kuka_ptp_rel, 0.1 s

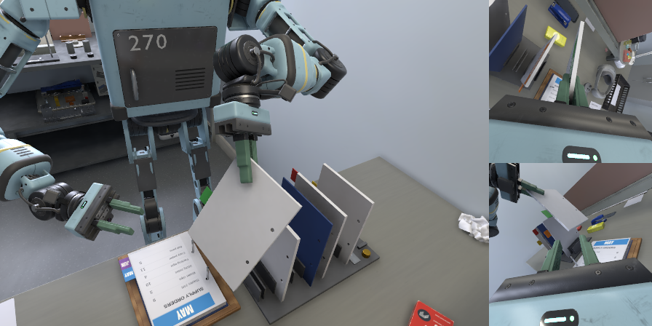R joints 23 48 -49 96 20 29 39, 451 -174 891, 66 74 10, 73 -61 -32, 35. L joints 77 19 -65 102 32 -88 -79, 560 29 1040, 65 -13 -75, 36 -81 46, 7. Torso joints 494. Base. Camera 930 -165 1385, -71 35 -61, 40 91 7

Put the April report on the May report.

R: PTP_REL {A1 2.05, A2 -2.23, A3 0.75, A4 -3.09, A5 -4.05, A6 1.54, A7 -5.26}
L: PTP_REL {A1 -1.47, A2 -0.22, A3 2.30, A4 0.65, A5 1.05, A6 0.42, A7 3.58}
L: GRIP(0.1)
